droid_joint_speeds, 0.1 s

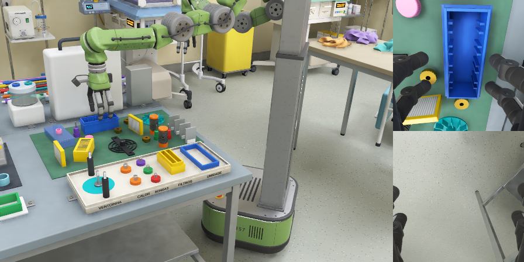R joints 0 -31 82 63 117 152 27, 443 -193 117, 0 0 -100, 1 100 0, 126, tips 18 -74 147, 18 74 147, -18 74 147, -18 -74 147. L joints 48 41 31 20 143 113 -126, 474 631 72, -1 -1 -100, 75 -66 0, 67, tips 18 41 147, 18 -41 147, -18 -41 147, -18 41 147. Torso joints 695. Base. Camera -262 1825 650, 27 -86 -43, -95 -31 3

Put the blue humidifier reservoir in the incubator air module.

[0.00, 0.00, 0.00, 0.00, 0.00, 0.00, 0.00, 0.00, 0.000, 0.000, 0.000, 0.000, 0.000, 0.000, 0.000, 0.000, 0.000, 0.000, 0.000, 0.000, -0.01, 0.02, -0.05, -0.01, 0.03, -0.06, 0.04, 0.47, 0.000, 0.000, 0.000, 0.000, 0.000, 0.000, 0.000, 0.000, 0.000, 0.000, 0.000, 0.000, 0.000, 0.000, 0.000, 0.00]
